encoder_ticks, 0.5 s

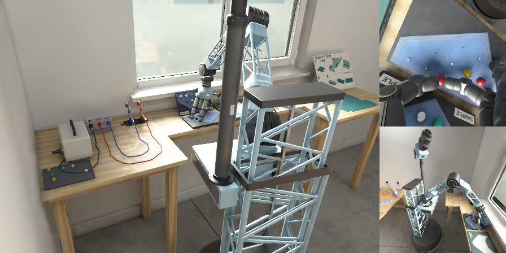R joints 20 42 22 99 -19 44 -119, 742 -46 30, -2 2 -100, -64 77 3, 8, tips 0 -19 158, 30 95 176, 0 12 160, -30 97 176. Torso joints 478. Base. Camera -785 579 773, 84 -29 -46, -31 -95 3
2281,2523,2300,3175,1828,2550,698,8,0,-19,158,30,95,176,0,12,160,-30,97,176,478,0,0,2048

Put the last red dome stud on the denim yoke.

2278,2530,2297,3177,1824,2540,701,0,0,-14,156,30,95,176,0,4,156,-30,96,176,478,0,0,2048
